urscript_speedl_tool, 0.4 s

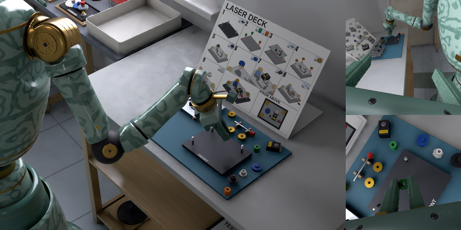R 151 1110 1203, 47 88 -3, -8 1 -100, 16. L -468 939 1586, 72 22 -66, -68 39 -62, 110. Base. Camera 1195, 0 65 76, 100 0 0

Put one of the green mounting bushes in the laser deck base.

speedl(in_tool([-0.182, -0.033, -0.092, 0.16, 0.00, -0.32]), a=5) # right
rq_move(254) # right
speedl(in_tool([0.000, 0.000, 0.000, 0.00, 0.00, 0.00]), a=5) # left
rq_move(0) # left
set_base([0.000, 0.000, 0.000])
